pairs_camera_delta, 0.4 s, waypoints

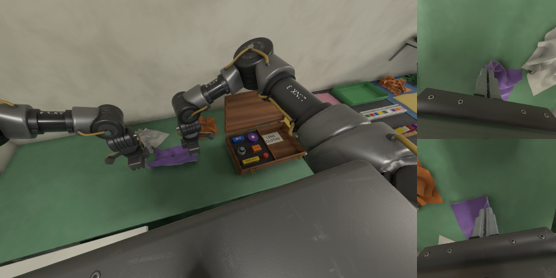R -71 65 679, 0 56 83, 27 80 -54, 2. L -290 118 641, 0 56 83, -28 -79 54, 2. Base. Camera 707, 0 -56 -83

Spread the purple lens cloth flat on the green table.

R: position x=+12 y=+59 z=+13 rotation rx=-0.1 ry=+0.0 rz=+0.0 grip=-2 | L: position x=+12 y=+59 z=+13 rotation rx=+0.0 ry=+0.1 rz=+0.0 grip=-2 | base forward=+0 left=+0 turn_left=+0.0
